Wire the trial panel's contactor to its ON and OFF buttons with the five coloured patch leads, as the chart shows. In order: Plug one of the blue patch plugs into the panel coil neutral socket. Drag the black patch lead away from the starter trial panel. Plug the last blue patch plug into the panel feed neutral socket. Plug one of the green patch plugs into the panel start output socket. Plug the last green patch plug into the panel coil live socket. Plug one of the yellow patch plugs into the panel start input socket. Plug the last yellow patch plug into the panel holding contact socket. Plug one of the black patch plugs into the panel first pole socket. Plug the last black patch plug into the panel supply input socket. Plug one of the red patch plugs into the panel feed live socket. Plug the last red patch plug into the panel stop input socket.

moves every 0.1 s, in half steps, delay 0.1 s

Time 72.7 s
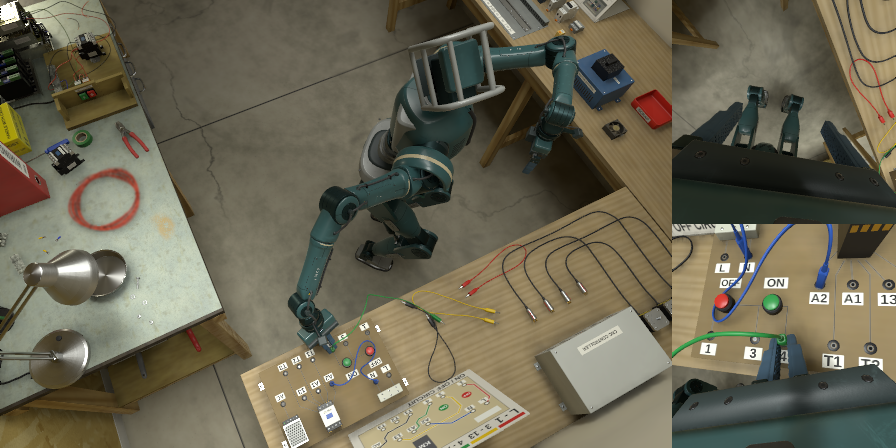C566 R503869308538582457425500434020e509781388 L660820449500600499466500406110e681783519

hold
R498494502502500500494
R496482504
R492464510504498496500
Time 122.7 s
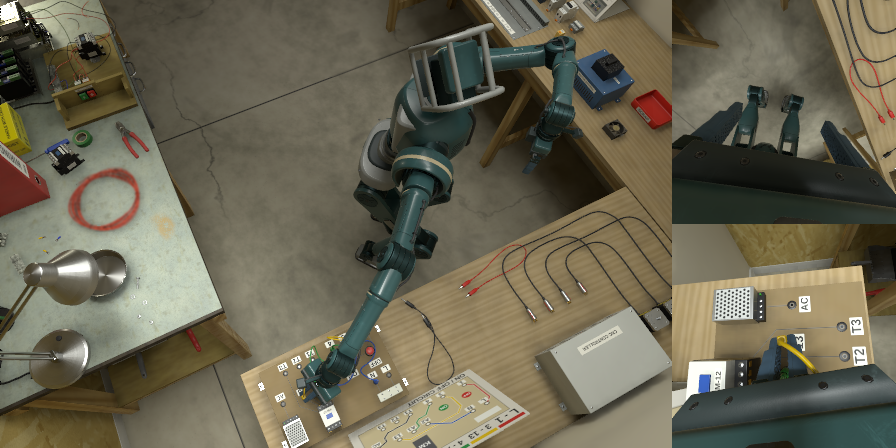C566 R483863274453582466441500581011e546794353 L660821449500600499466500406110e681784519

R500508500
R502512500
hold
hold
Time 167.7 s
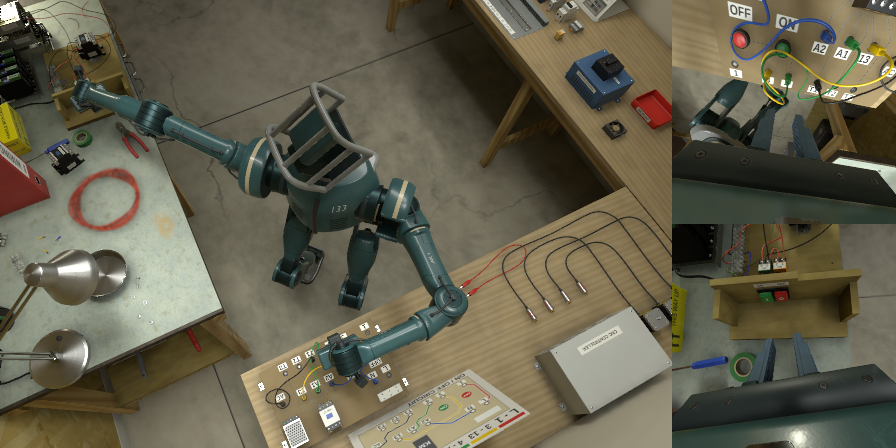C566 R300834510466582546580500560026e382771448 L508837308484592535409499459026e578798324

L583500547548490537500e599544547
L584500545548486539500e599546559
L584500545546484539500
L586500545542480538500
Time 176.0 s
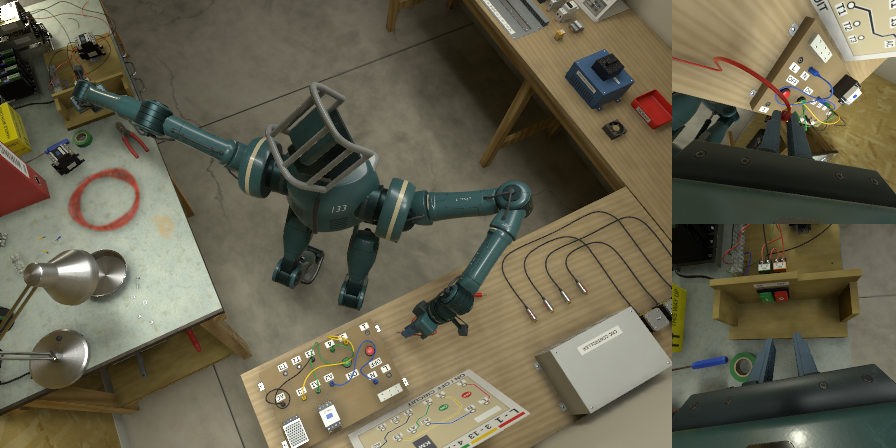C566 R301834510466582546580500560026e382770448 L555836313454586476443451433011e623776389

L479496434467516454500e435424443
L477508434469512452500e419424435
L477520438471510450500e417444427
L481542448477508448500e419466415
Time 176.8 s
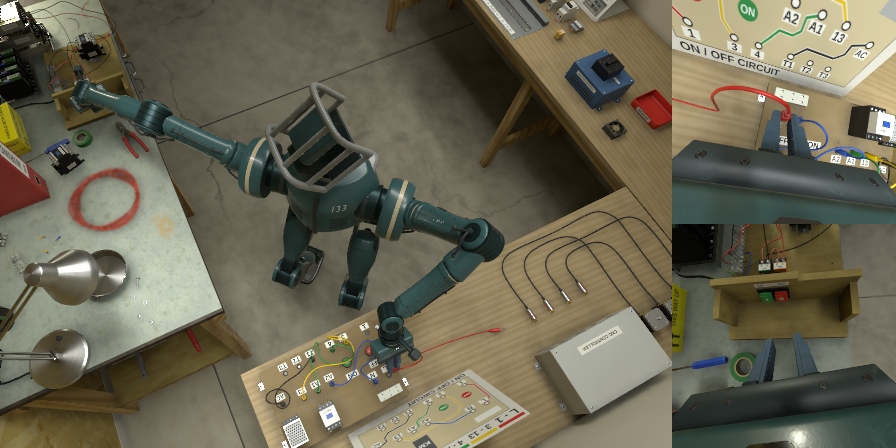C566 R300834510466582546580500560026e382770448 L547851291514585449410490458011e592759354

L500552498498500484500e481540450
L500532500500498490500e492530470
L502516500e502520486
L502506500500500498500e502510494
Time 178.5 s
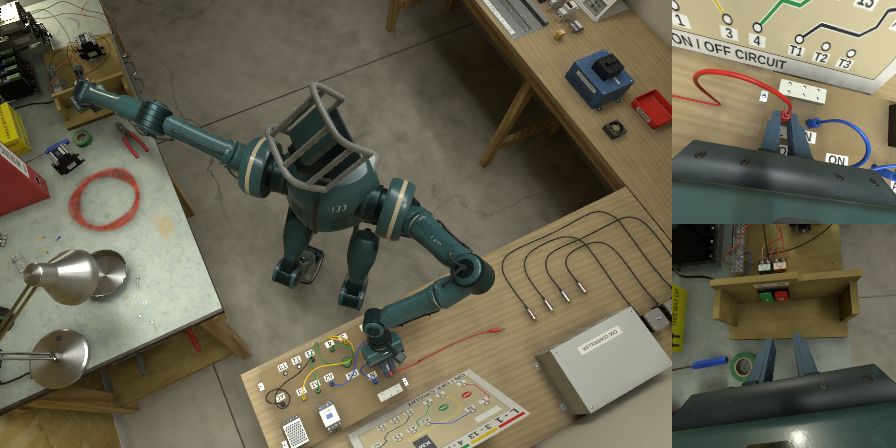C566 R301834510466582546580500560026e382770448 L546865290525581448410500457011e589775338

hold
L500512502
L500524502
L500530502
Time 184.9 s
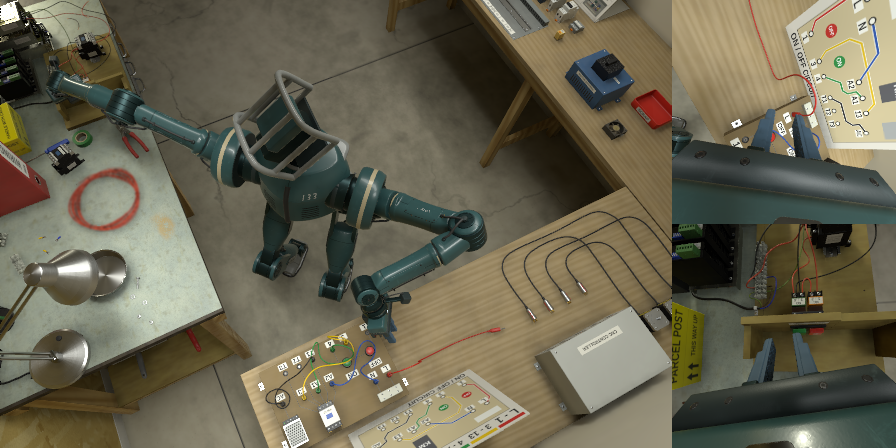C566 R280834519466582546580500560026e361770457 L550837313543582464492463407026e591776368

L554502507482444510500e526526516
L554500507482446508500
L554500507480446508500
L554502509478446508500e516512520
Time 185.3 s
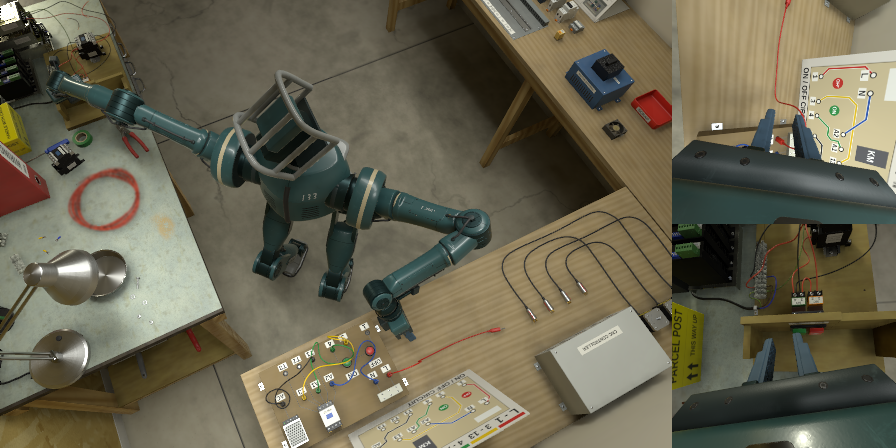C566 R280834519466582546580500560026e361771457 L562837314550582471534451420026e597783372

L554504507478448506500e508490524
L554504507478448504500e506488522
L554504507476446504500e504488520
L554508507474448502500e502488518
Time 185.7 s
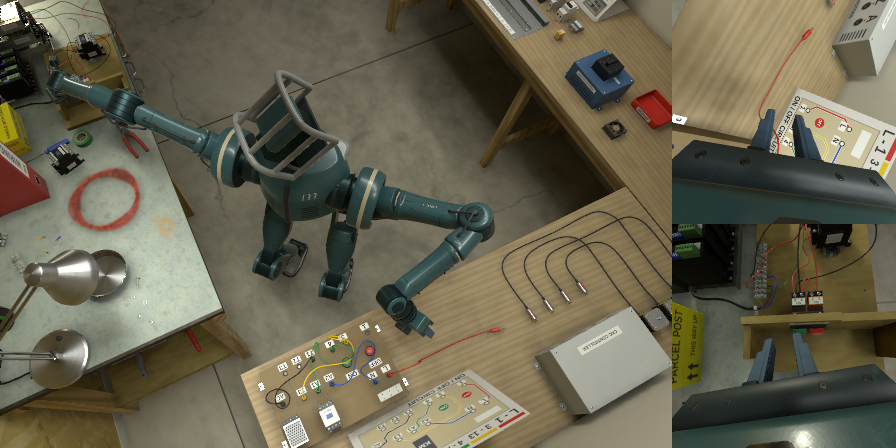C566 R280834519466582546580500560026e361770458 L573838316556580478560443445026e598782376

L554510509474448502500e506498516
L552512507474448502500e510512510
L552514507474448500500
L552516507472450498500
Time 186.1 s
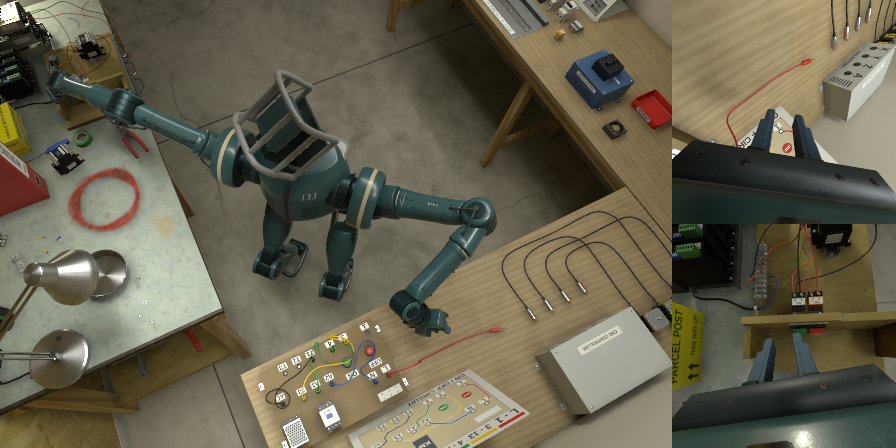C566 R280834519466582546580500560026e361770458 L587841317562577487577436491026e600783379

L552516507470450496500
L552520507470450496500
L550522507470450496500
L548522507468450494500
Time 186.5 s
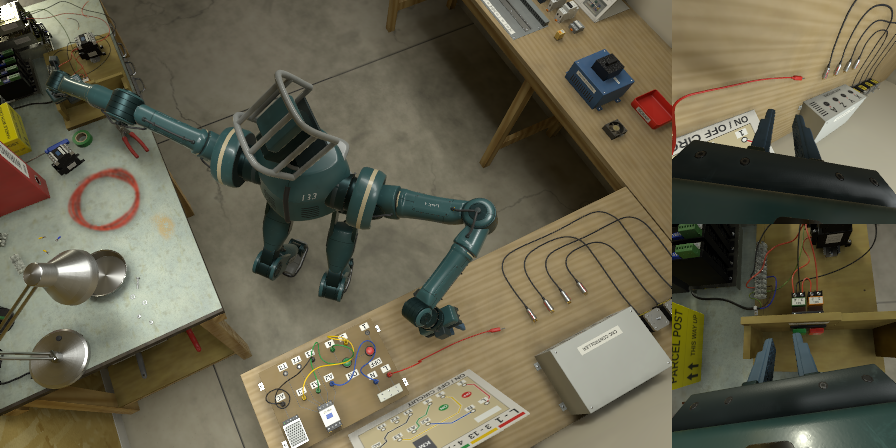C566 R280834519466582546580500560026e361770458 L597845319567574494572437530026e602785381

L550522507468452492500
L548526507468452492500
L546528507468454490500
L546528507466454488500
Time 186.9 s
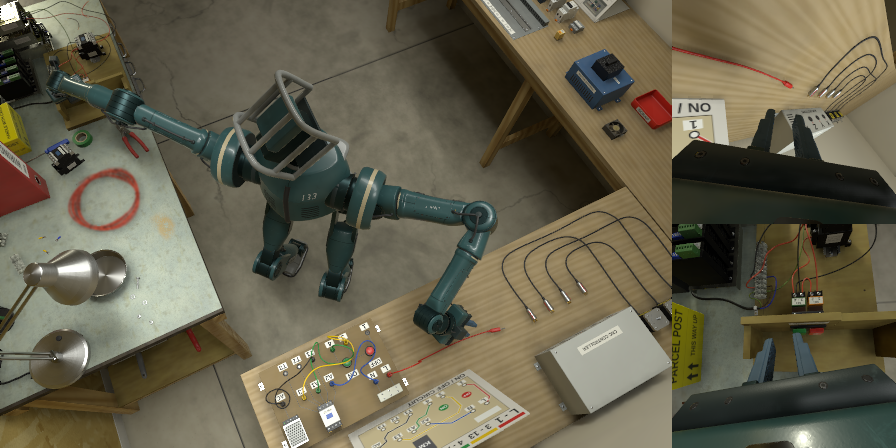C566 R280834519466582546580500560026e361770457 L609851320572569504546448572026e603789380

L546528507466454488500
L544530506466456488500
L544532506464456486500
L542534506462456484500
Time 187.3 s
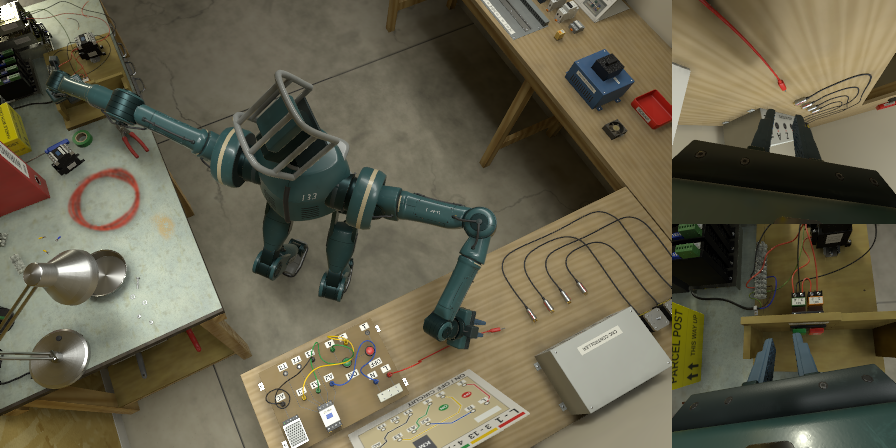C566 R280834519466582546580500560026e361770457 L618857321576565511517465592026e604793379

L540536506464458484500
L538540504468462484500
L536542506472468486500
L530540506478478490500
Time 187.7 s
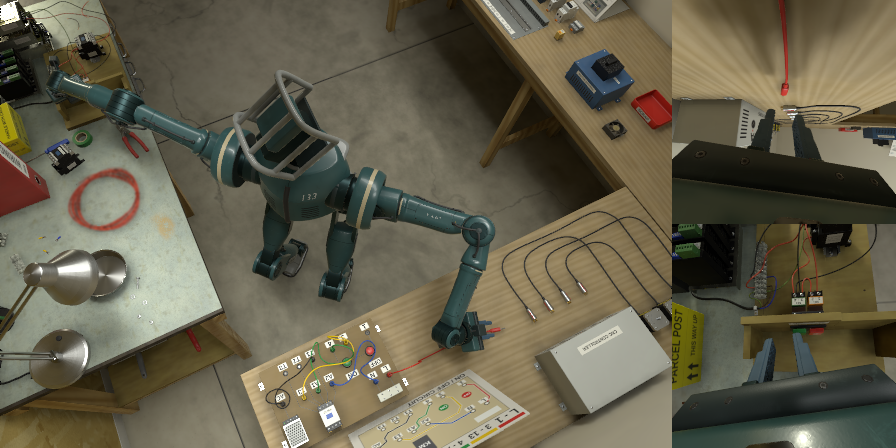C566 R280834519466582546580500560026e361770457 L627866322578559519484490598026e605802378

L522534504486486492500
L514526502494492496500
L508516500
L504506500
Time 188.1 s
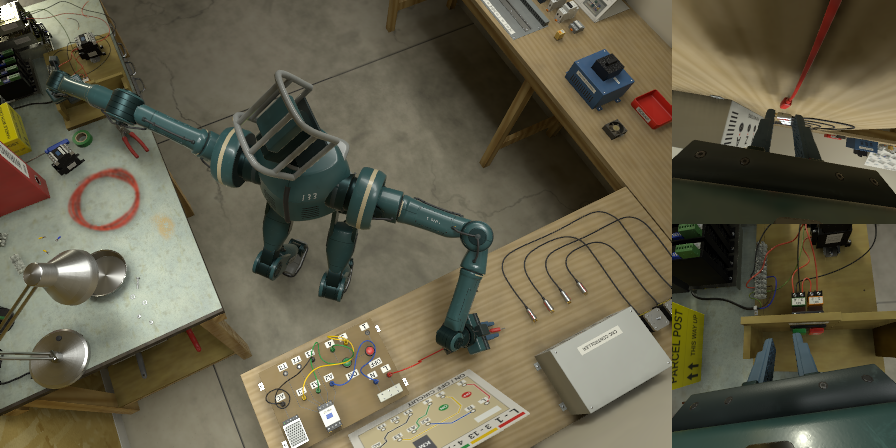C566 R280834519466582546580500560026e361770457 L632873323579557521474500597026e605808377

hold
hold
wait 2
L500500500498504500500
L502502502498508500500
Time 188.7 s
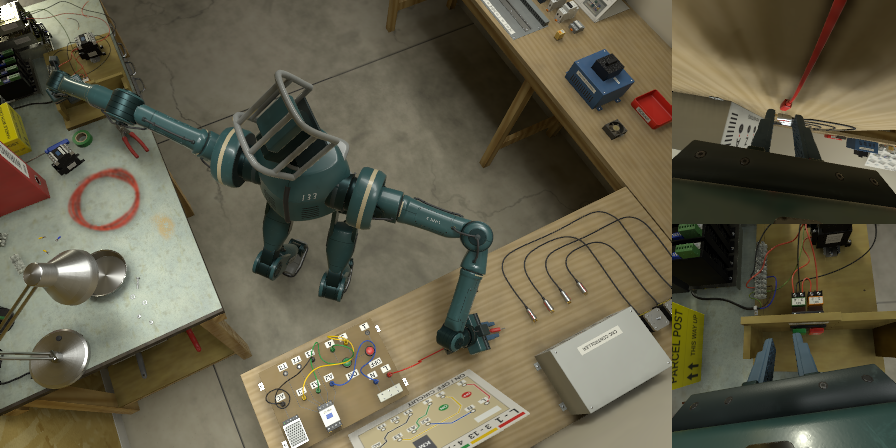C566 R280834519466582546580500560026e361770457 L632873323579557521475500597026e605807377

L504504504500510500500
L506504506500510500500
L506506504500508500500
L504508502
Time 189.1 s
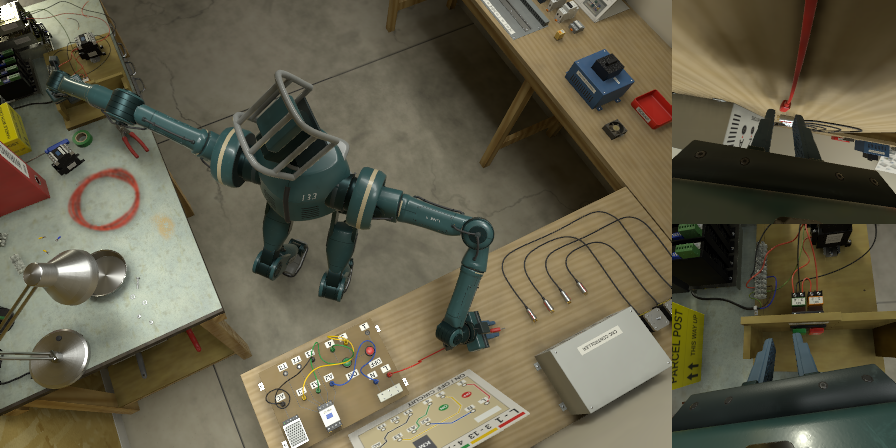C566 R280834519466582546580500560026e361770457 L633874324581557515481500598026e605803377

L504510500
L506510500
L506510500
L504510498
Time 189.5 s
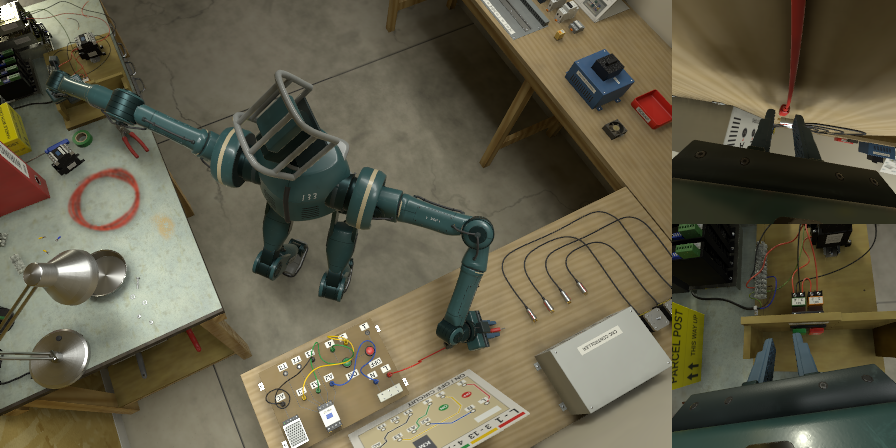C566 R280834519466582546580500560026e361770457 L634876324581557514483500598026e605803377

L504510498
L506510500
L506510500
L500500500
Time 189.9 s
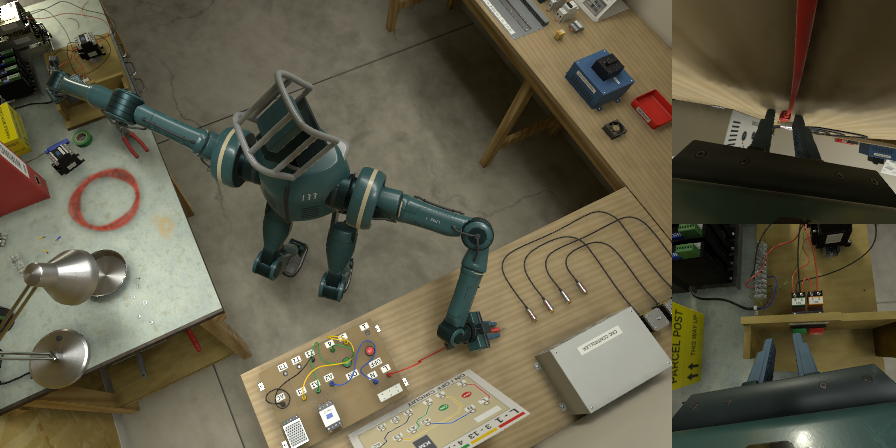C566 R279834519466582546580500560026e361770458 L635877324581557514483501599026e605805377

hold
hold
hold
hold
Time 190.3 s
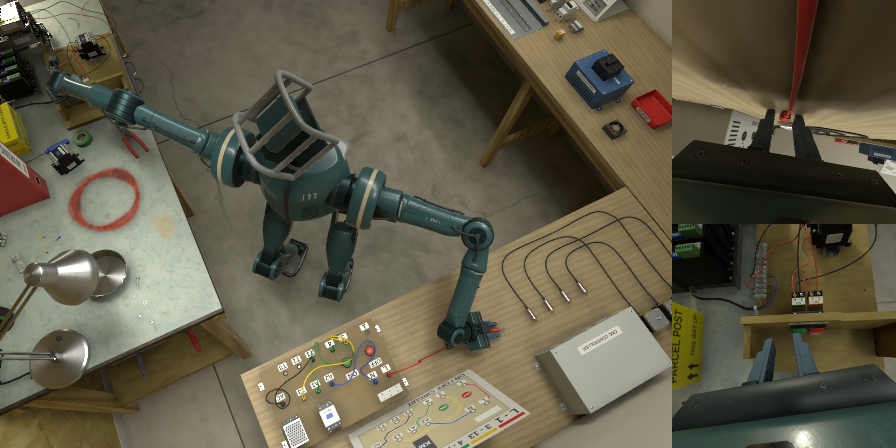C566 R280834519466582546580500560026e361770457 L635877324581557514483500598026e605805377

hold
L500500500500500500474
hold
hold
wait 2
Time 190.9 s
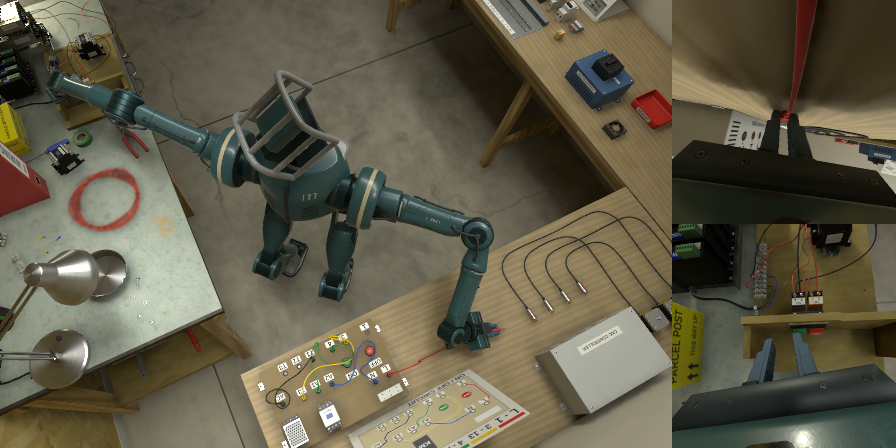C566 R280834519466582546580500560026e361770457 L635877324581557514483500599011e605805377

hold
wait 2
L496486500
L490470500498500504500
L478448500494500512500
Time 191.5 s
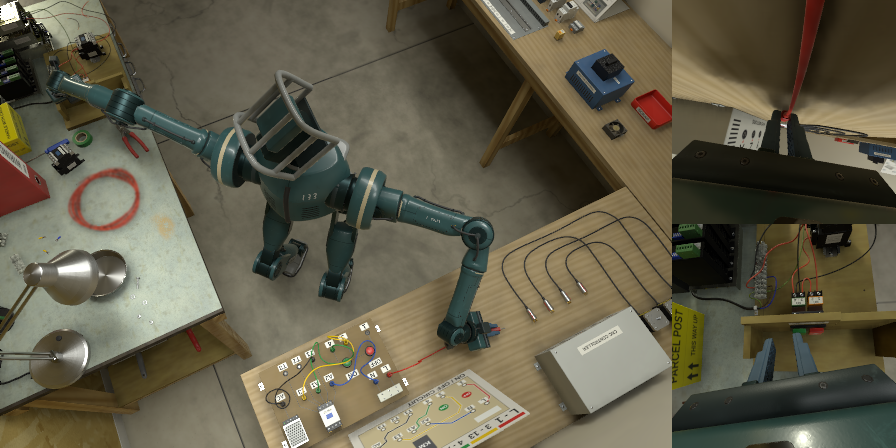C566 R280834519466582546580500560026e361770457 L634875324580558514483500599011e605804377

L464430500492498520500
L444416497486498528500
L428414495484498536500
L416418497482496542500
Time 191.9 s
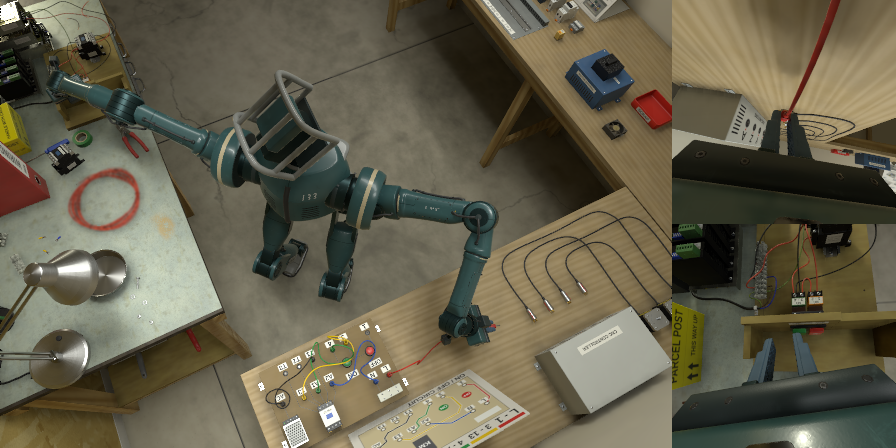C566 R280834519466582546580500560026e361770457 L622857324566574508481507598011e603784385

L408424495481496546500
L400432495481496546500
L396442495483496546500
L388450495485496546500
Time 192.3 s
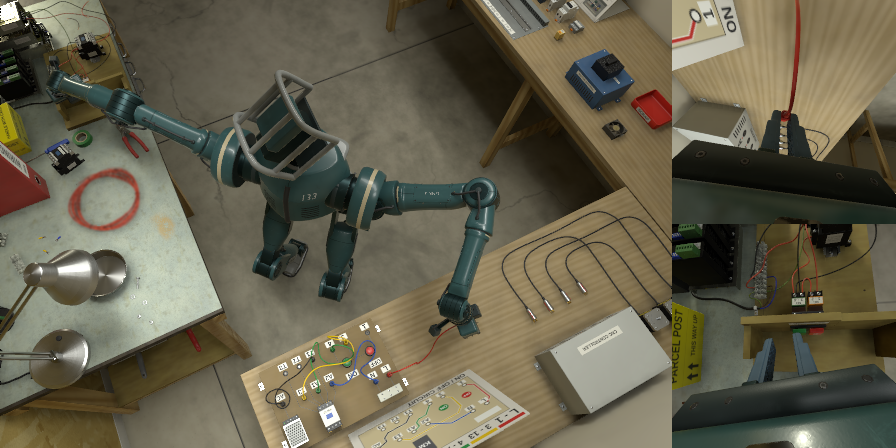C566 R280834519466582546580500560026e361770457 L600841323537593497475513596011e603779395

L384460495485494546500
L380472495485494548500e514530504
L378480495487494548500
L376490493487494548500
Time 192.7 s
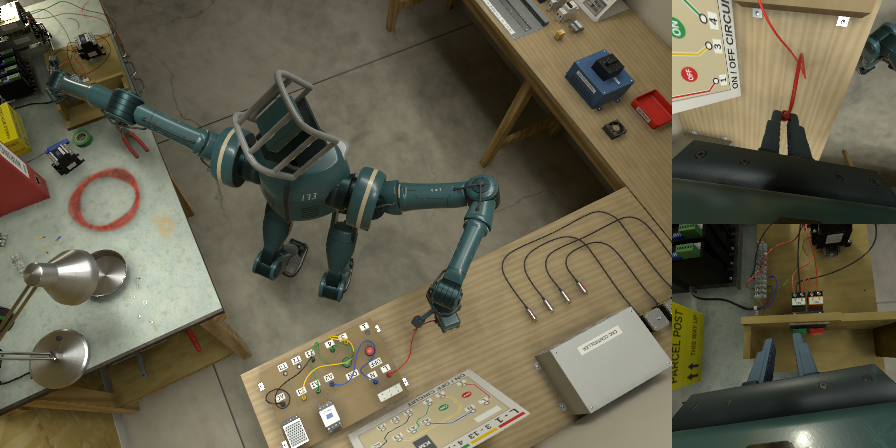C566 R280834519466582546580500560026e361770457 L574834323504599488467513593011e606784396

L374498493487494550500
L378506495489496550500
L382516495491496548500
L394538495492496544500
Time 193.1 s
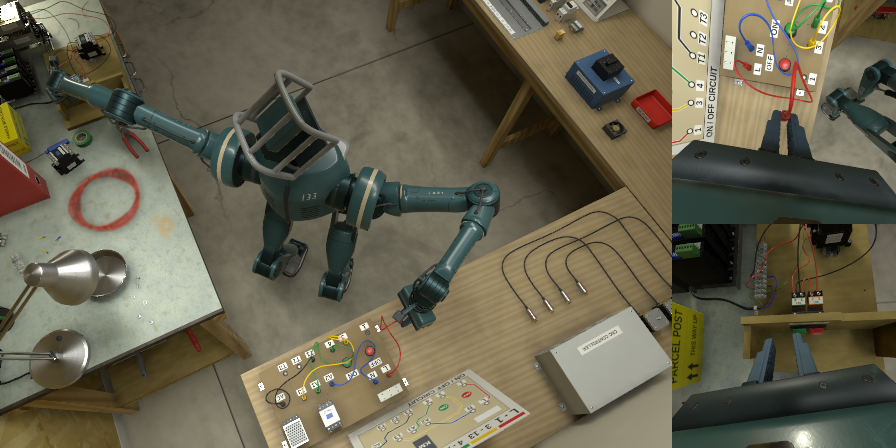C566 R280834519466582546580500560026e361770457 L548836322469593480460507591011e608791394

L412558495494496540500
L438576497496496530500
L464586500498498520500
L482580500498500510500
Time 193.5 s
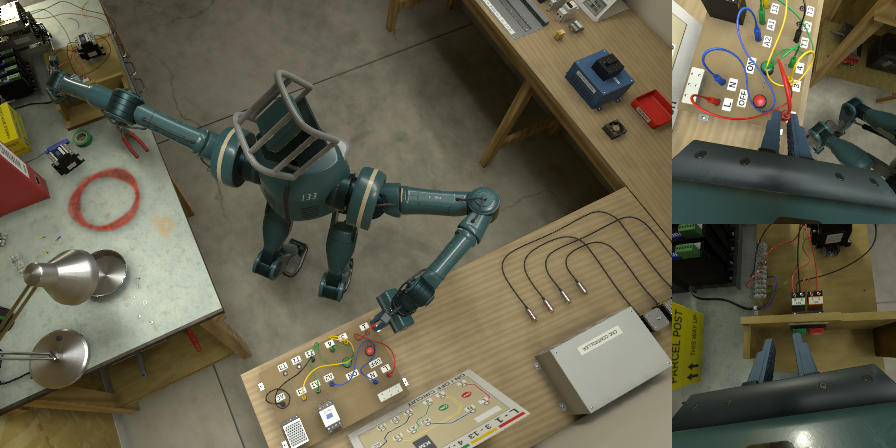C566 R280834519466582546580500560026e361770457 L533851322449583476457500590011e608794392

L492562500
L496540500
L500520500
L502508500
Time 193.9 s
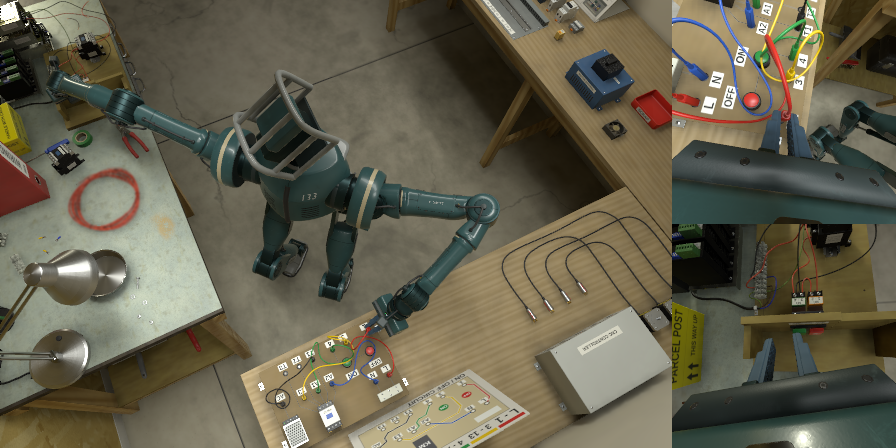C566 R280834519466582546580500560026e361770457 L532861321448582475457500590011e608795390

hold
hold
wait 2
L498502498
L498506498
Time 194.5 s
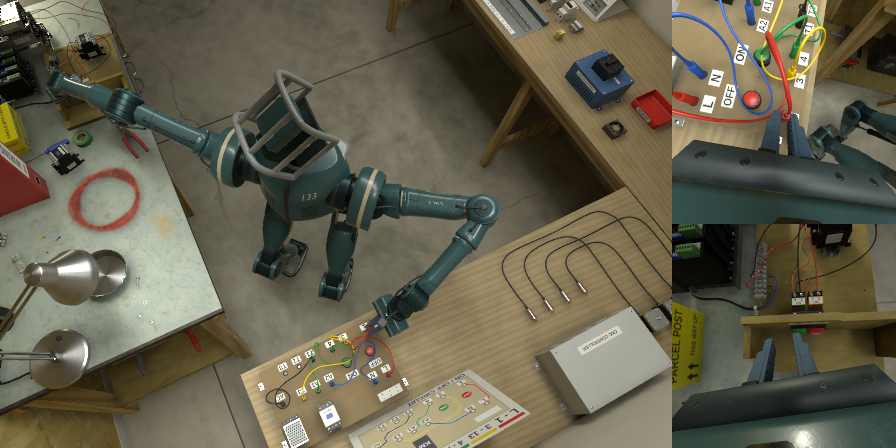C566 R280834519466582546580500560026e361770457 L532861321448582475457500590011e608795390

L500510500
L500514500
L500514500
L500512500
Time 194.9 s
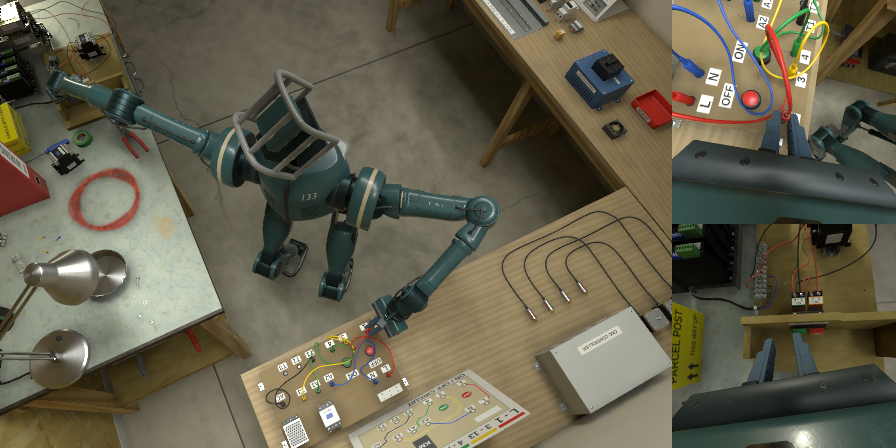C566 R280834519466582546580500560026e361770457 L532863321448582475457500590011e608796388

L500510500
hold
hold
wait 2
L500512500
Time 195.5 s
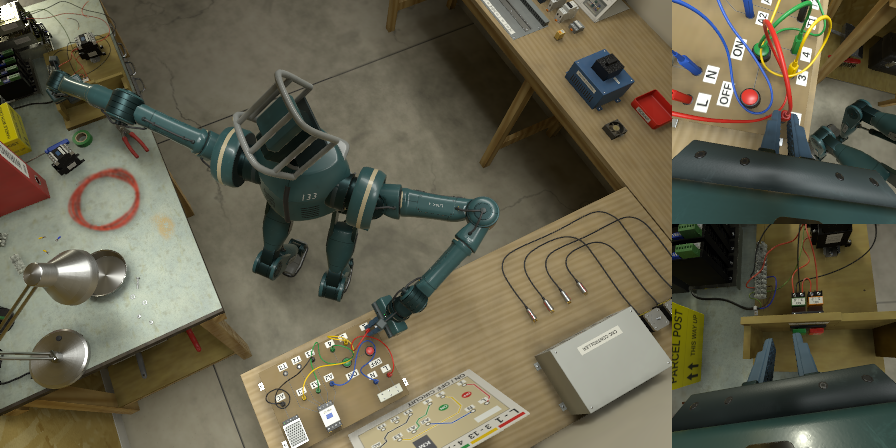C566 R280834519466582546580500560026e361770457 L532864321448582476457500590011e608797388

L500524500
L500530500
L500530500
L500526500
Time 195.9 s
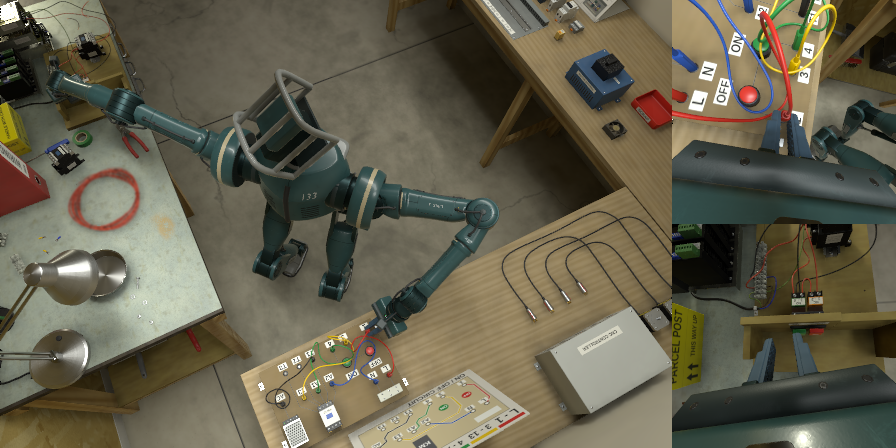C566 R280834520466582546580500560026e361770457 L532868321447581474457501590011e608797387

hold
hold
hold
L500512500e502514498
L498502500
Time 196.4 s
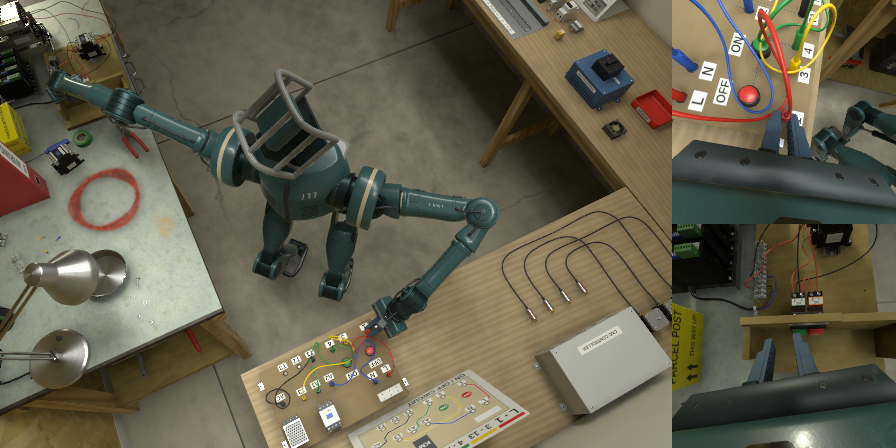C566 R280834520466582546580500559026e361771458 L532868321447581474457501590011e608798388

L498500500
hold
hold
L500498500
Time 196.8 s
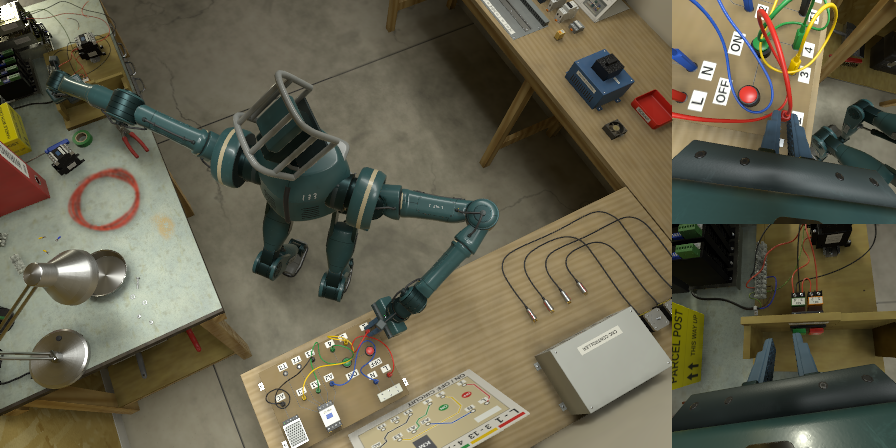C566 R280834519466582546580500560026e361771457 L532868321448582475457500590011e608798388

hold
L500496498
hold
hold
L500500500
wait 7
L500500500500500500515
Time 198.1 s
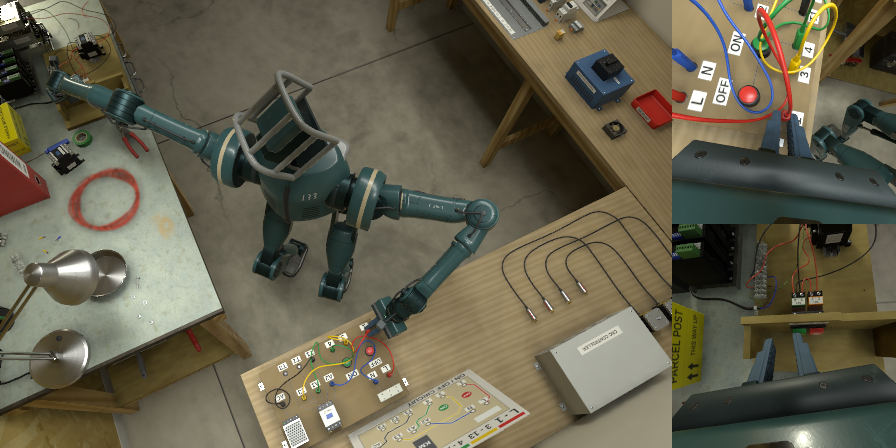C566 R280834519466582546580500560026e361771457 L532868321448582475457500590011e608798388

hold
hold
hold
L502498500
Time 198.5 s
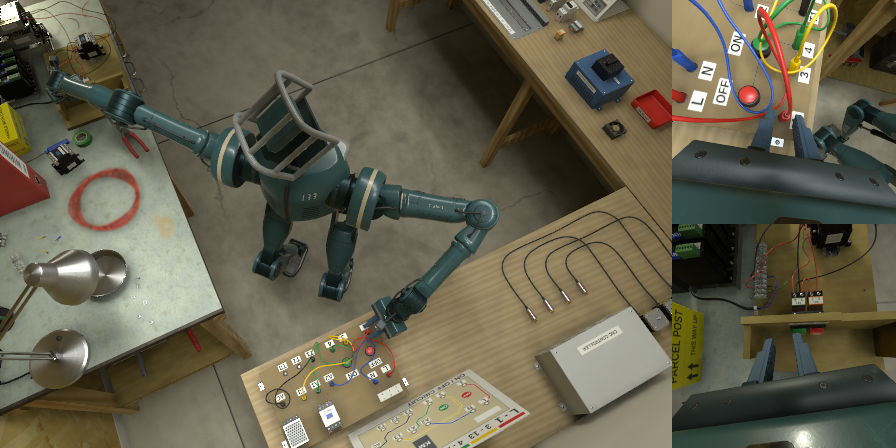C566 R280834519466582546580500560026e361771457 L532867321448582475457500590026e608798388

L506488502
L512472506
L522452510
L528432514
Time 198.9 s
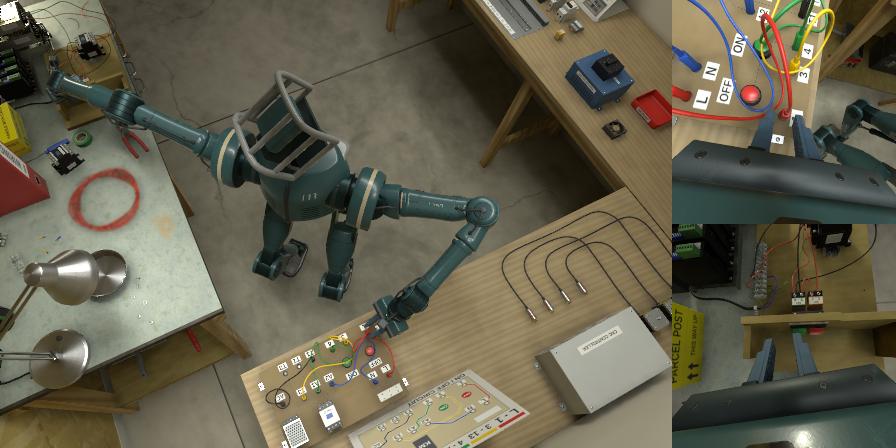C566 R280834519466582546580500560026e361771457 L534864322448582475457500590026e608796390

L530416514
L528406512
L520402508e500488538
L512406506e502500524
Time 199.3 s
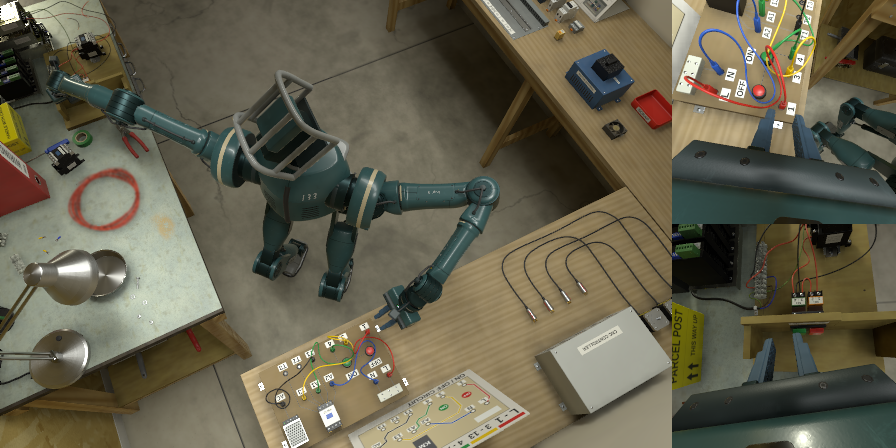C566 R280834519466582546580500560026e361771457 L540847325449582475457500590026e608789401

L508424504
L506444502
L502466500
L500482498
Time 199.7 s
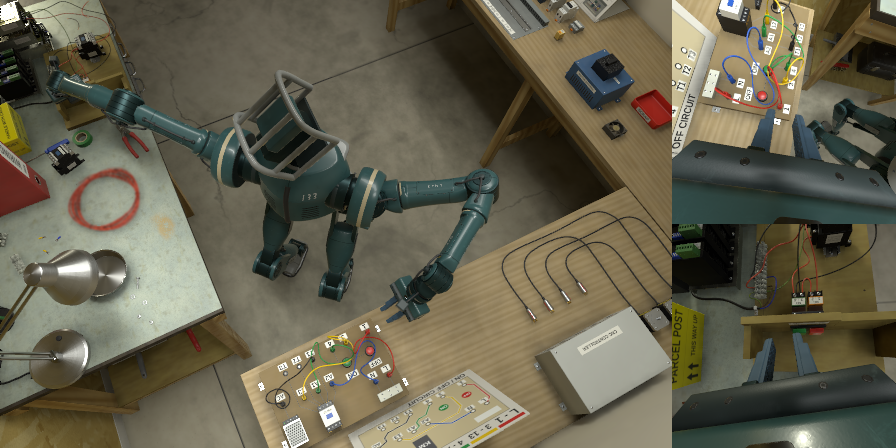C566 R280834519466582546580500560026e361771457 L542828326449582475457500590026e608788404

L500494500
L500498500
hold
hold
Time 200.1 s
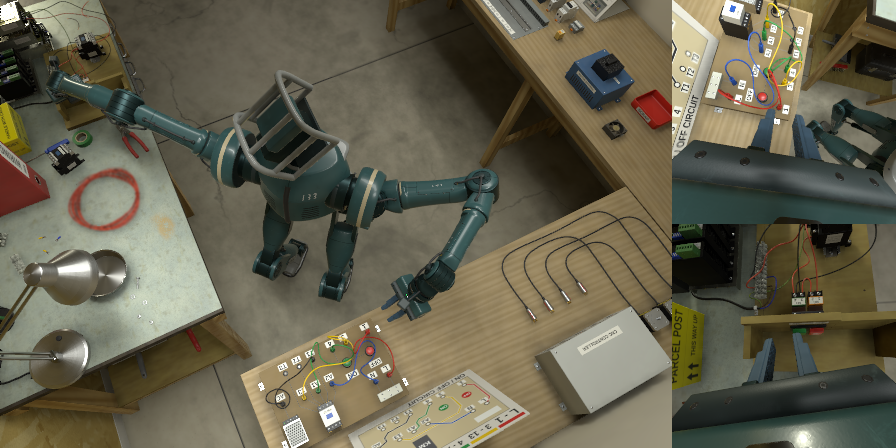C566 R280834519466582546580500560026e361771457 L542827326448582475457500590026e608788404

hold
hold
hold
hold
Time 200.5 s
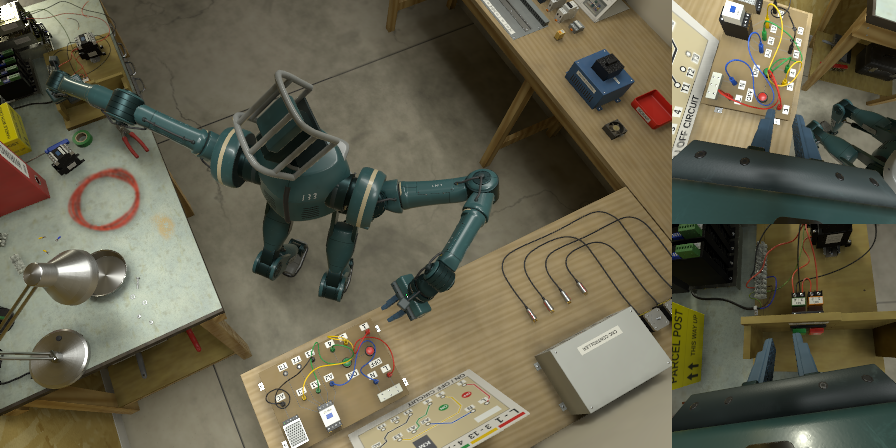C566 R280834519466582546580500560026e361771457 L542827326448582475457500590026e608788404

hold
hold
hold
hold
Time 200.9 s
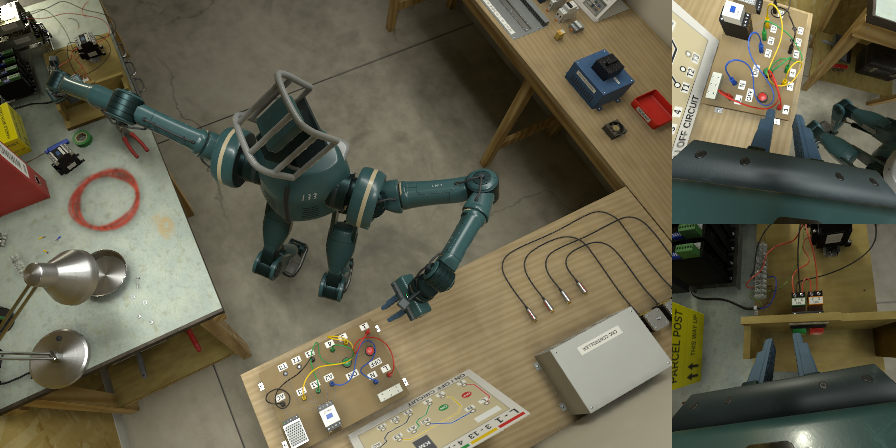C566 R280834519466582546580500560026e361771457 L542827326448582475457500590026e608788404

done
